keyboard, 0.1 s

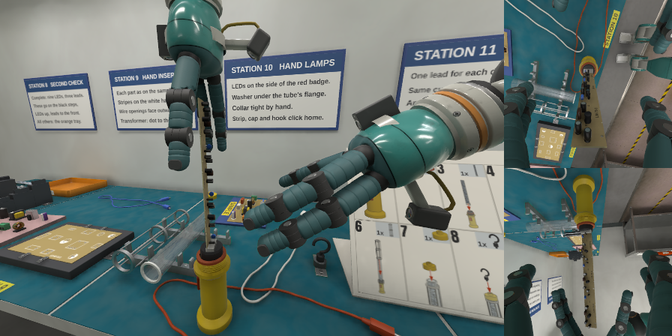R 35 75 198, -83 50 25, -29 0 -96, 126, tips 0 -75 145, 12 74 147, -12 74 147. L -63 19 230, 0 100 0, -1 0 -100, 126, tips 0 75 146, 12 -74 147, -12 -74 147. Base. Camera 284, 0 20 98, 100 0 0

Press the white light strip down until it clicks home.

L> f3 s1 x6 thumb 0 -6 0 index 0 6 0 middle 0 6 0
